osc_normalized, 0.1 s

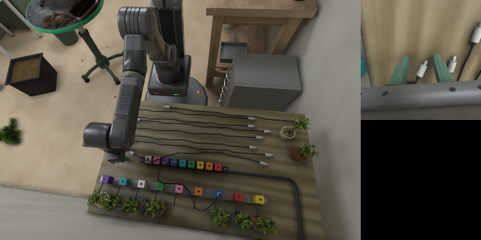R 636 -68 21, -1 0 -100, -98 -19 0, 40. Base. Camera 784 221 740, -40 -11 -91, -11 99 -7

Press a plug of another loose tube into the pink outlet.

[0.008, 0.021, 0.048, -0.070, 0.009, -0.060, 0.28, 0.000, 0.000, 0.000]
